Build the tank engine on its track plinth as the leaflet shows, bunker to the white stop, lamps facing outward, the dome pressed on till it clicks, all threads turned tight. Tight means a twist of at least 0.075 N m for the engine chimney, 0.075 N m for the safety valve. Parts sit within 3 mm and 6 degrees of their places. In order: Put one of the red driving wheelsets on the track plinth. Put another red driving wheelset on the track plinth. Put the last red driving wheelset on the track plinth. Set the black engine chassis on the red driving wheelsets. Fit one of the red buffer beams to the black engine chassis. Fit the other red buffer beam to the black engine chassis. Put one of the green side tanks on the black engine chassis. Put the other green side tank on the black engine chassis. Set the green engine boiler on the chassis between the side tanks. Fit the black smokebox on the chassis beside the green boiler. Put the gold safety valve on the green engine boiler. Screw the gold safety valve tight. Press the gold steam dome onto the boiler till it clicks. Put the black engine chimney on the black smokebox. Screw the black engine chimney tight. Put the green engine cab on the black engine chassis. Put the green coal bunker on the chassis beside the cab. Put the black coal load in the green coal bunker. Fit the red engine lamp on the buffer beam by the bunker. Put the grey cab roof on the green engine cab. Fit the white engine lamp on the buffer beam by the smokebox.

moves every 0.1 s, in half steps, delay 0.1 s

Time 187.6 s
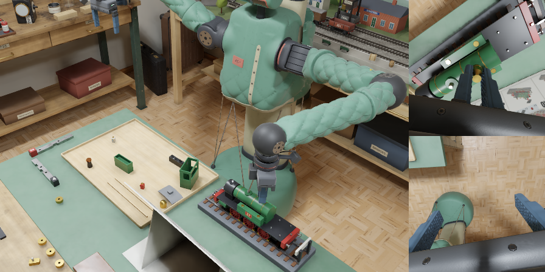C537 R398683681500600500421500562110e413646806 L540726473500600500497500400014e645676545

L501498503500514500500
L502498501500546500500
L502498501500576500500
L502498501500596500500e487510494
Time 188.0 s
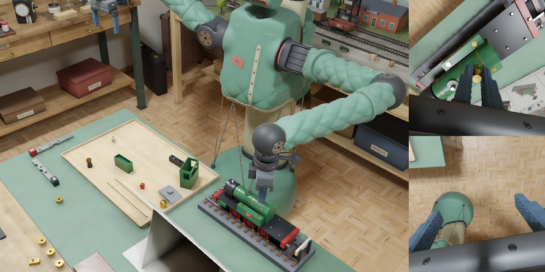C537 R398683681500600500421500562110e413646806 L540726473500600500482500402014e645676544

L501498503499606502500
L501498503499608502500
L501498503500610500500e487510494
L502498501500608500500
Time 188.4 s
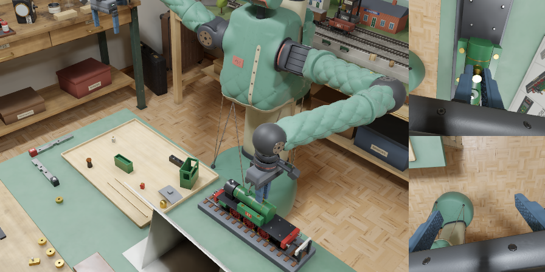C537 R398683681500600500421500562110e413646806 L540726473500600500418500443014e645679544

L501498503499610502500
L501498503499608502500
L501498503500610500500e487508494
L501498503500610500500
